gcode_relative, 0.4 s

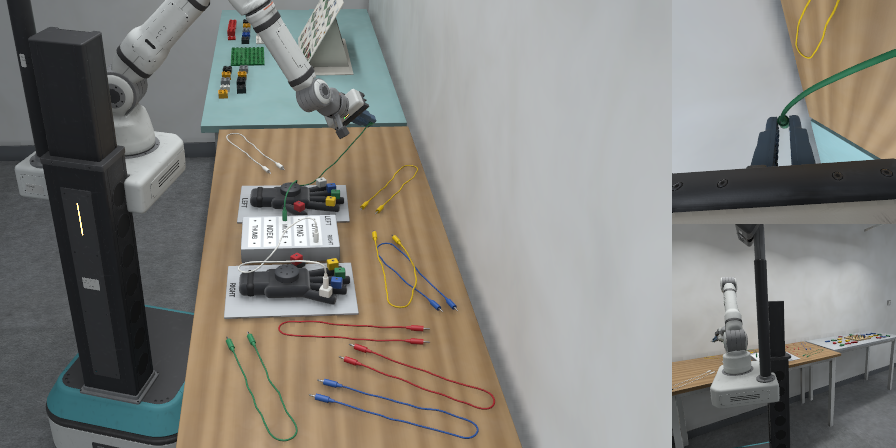R 285 -598 180, 69 -49 -53, -4 71 -71, 11. Base. Camera -1698 -1009 1051, 84 21 -51, 25 -97 1

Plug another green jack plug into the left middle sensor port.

G91 G1 X-35.3 Y9.1 Z13.8 A-17.0 B17.7 C18.9 S0.4
